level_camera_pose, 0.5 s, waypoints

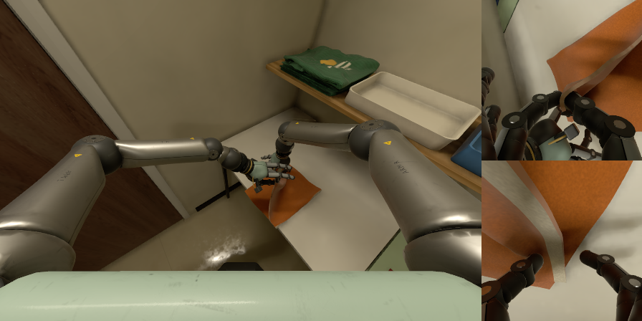R 202 748 507, 8 99 12, -88 1 47, 40, tips 0 -30 145, 23 101 131, 0 28 147, -23 103 129. L 142 606 352, 76 65 0, -65 76 -6, 0, tips 0 12 146, 23 -78 145, 0 -5 147, -23 -78 145. Base. Head 0 53. Camera 1543, 0 80 60, 100 0 0
R550687377508599512412501547040t500500500i500500500m500500500r500500500 L535651338576565500435576494000t500500500i500500500m500500500r500500500 B500500500 E500500

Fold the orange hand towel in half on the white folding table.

R550691376509599510412503548039i500502498r500500501 Lt500466478i500499500m500547460r500499500 E499500
